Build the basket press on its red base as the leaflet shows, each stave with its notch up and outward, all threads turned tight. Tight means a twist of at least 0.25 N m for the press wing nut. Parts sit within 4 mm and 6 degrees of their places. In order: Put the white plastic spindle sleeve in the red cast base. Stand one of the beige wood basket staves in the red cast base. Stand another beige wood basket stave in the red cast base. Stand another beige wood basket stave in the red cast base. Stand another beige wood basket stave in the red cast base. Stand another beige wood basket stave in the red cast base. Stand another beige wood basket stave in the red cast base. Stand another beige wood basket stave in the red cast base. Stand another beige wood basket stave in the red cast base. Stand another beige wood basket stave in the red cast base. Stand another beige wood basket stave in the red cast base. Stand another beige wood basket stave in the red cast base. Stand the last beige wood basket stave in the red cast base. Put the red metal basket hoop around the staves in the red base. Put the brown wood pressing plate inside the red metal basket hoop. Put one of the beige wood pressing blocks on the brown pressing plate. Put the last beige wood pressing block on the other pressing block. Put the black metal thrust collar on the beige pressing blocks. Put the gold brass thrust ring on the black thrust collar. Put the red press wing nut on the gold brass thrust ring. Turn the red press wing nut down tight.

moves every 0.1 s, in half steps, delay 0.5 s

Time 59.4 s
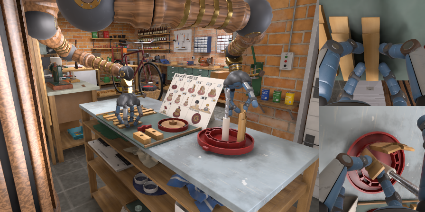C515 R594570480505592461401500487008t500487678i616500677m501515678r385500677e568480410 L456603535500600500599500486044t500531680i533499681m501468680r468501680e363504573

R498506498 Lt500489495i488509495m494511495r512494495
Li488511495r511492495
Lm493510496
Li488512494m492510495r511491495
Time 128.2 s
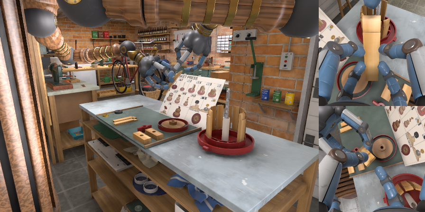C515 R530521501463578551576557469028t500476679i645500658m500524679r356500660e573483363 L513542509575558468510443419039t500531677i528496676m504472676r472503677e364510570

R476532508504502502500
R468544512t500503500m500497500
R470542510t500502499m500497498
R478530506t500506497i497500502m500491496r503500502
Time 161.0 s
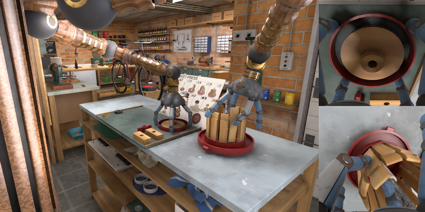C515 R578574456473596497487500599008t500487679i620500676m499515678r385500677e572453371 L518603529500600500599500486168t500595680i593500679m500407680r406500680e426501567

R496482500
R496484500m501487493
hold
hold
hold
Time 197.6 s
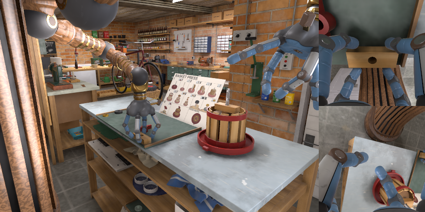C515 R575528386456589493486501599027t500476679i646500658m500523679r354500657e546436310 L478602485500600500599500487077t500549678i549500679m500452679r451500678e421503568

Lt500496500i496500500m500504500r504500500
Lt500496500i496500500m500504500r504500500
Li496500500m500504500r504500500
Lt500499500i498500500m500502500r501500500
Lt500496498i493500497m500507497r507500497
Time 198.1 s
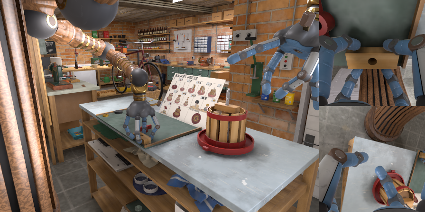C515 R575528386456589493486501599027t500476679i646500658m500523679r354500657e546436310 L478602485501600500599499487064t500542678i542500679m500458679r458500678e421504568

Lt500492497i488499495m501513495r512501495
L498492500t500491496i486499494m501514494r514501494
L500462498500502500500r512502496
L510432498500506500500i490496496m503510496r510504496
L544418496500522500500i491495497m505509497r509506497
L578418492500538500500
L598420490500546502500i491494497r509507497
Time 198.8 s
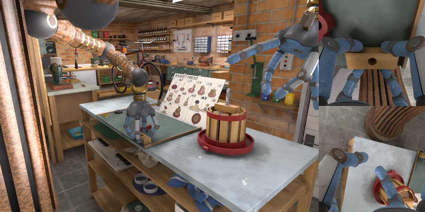C515 R575528386455589493486501599027t500476679i646500658m500523679r354500657e546436310 L478602485501600500599499487055t500538678i537502677m498463678r462498677e421503568

L604422490500550500500e574444470
L604422490500552500500m506510496r509508496e568452468
L602422492500550498500
L602422490500550498500i491493496m507510496r510509496
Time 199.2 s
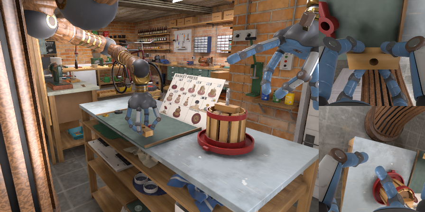C515 R575528386456589493486501599027t500476679i646500658m500523679r354500657e546436310 L485588485501600500597499475054t500537677i536503677m497464677r463497677e430491568

L602422490500550498500
L604422490500550498500
L604422490500550498500i491492496m508510496r509510496
L602422492502550498500
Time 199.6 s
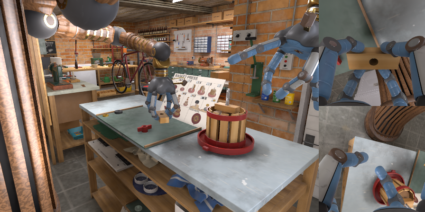C515 R576528385455589493486501599027t500476679i646500658m500523679r354500657e546436310 L511569482500600500577500437054t500538677i536502677m497464677r463498677e445479561

L602424492500550498500
L602426490500550498500
L600436490502548498500i491491497m509509496r509510497
L594458490502544498500
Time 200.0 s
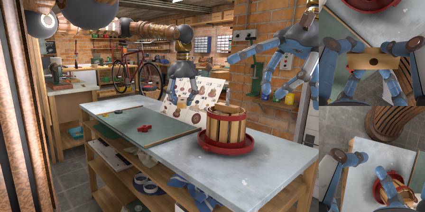C515 R575528386456589493486501599027t500476679i646500658m500523679r354500657e546436310 L532554480500600500551500414054t500538677i536502677m497464677r463498677e459470551

L584486492500540498500
L564502496500530496500
L542508498502518496500
L518508502502508496500i491490496m510510496
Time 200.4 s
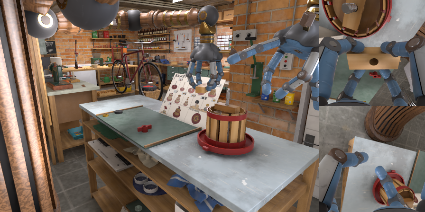C515 R575528386456589493486501599027t500476679i646500658m500523679r354500657e546435310 L556537478499600500515500401054t500538677i536502677m497464677r463498677e472463536

hold
L494500502
hold
hold
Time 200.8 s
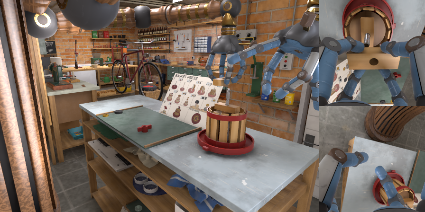C515 R576528385456589493486501599027t500476679i646500658m500523679r354500657e546435310 L573534476499600499489499401054t500538677i536502677m497464677r463498677e480464524

L498502500
L500506500500498500500
L500510500
L500512500500496500500
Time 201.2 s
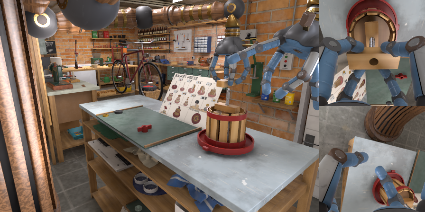C515 R575528386456589493486501599027t500476679i646500658m500523679r354500657e546435310 L575535476500600500487500401054t500538677i536502677m498464677r463498677e481465524

L498516500
L498520500
L496528500
L496536500
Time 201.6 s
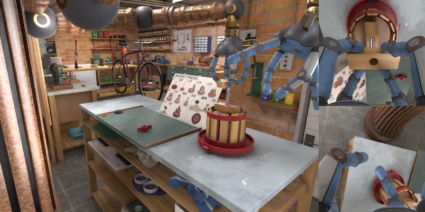C515 R576528385455589493486501599027t500476679i646500658m500523679r354500657e546435310 L575537476500600500488500401054t500538677i536502677m498464677r463498677e481466523

L496546500
L496552500
L496548500
L496538502
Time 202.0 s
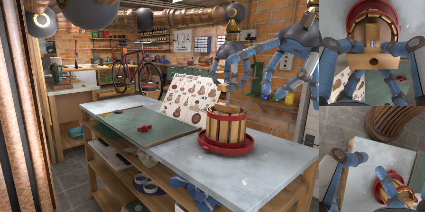C515 R575528386456589493486501599027t500476679i646500658m500523679r354500657e546435310 L576541476500600500489500401054t500538677i536502677m498464677r463498677e482468523

L496524500
L496512500
hold
hold
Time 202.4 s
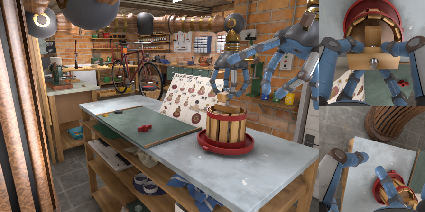C515 R575528385456589493486501599027t500476679i646500658m500523679r354500657e546435310 L576552476500600500489500401054t500538677i536502677m498464677r463498677e482474523

Lt499494498i493493497m507507497r507507497
Lt500498499i498498499m503503499r502502499
Lt500501500i501500500m500499500r499500500
Lt500502500i501500500m500499500
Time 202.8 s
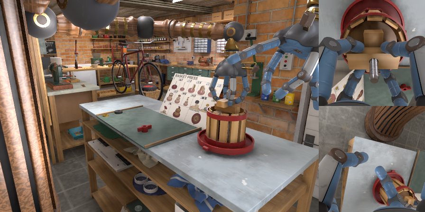C515 R575528385456589493486501599027t500476679i646500658m500523679r354500657e546435310 L576557476500600500489500401054t500538677i536502677m498464677r463498677e482476522

Lt500502500i502499500m500498500r498501500
Lt500502500i503499500m501497500r498501500
Lt500506500i508498500m501492500r493502500
Lt500510501i511498501m502490501r489502501
Lt500508501m502491501r491502501
Lt500504501r495501501
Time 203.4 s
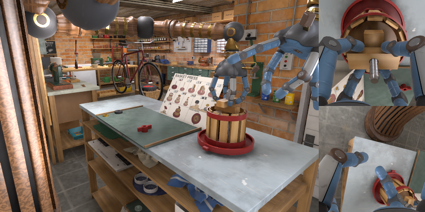C515 R575528385455589493486501599027t500476679i646500658m500523679r354500657e546435310 L576557476500600500489500401058t500540678i538503677m497462678r461497677e482476522

hold
Lm501499500
L496490500t500498500i498499500m501502500r502500500
L492456504500498500500t500495500i496499500m501504500r504500500
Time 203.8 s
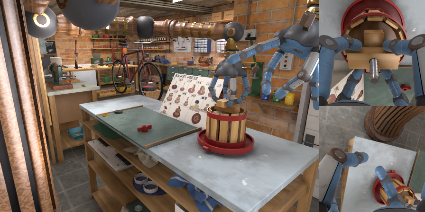C515 R575528385456589493486501599027t500476679i646500658m500523679r354500657e546435310 L576557476500600500489500401073t500547678i546501678m498455678r454499678e482476522

L484420510500492500500
L464404526500484500500t500495500i496500500m500504500r504500500
L442410544500476500500t500495500i496500500m500504500r504500500
L418442564500472500500m500504500r504500500e440476578
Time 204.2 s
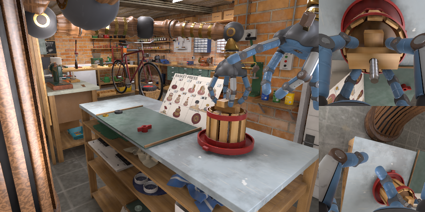C515 R575528386455589493486501599027t500476679i646500658m500523679r354500657e546435310 L576556476500600500489500401078t500549679i549501678m500451678r451500678e482476523

L402474580498472500500t500501500i500500501m500500501r500501500
L394492588498472502500t500497499i496500499m500504499r504500499
L394494588498472502500t500499500i499500500m500501500r501500500
L394500586500472504500t500497499i497500499m500504499r503500499
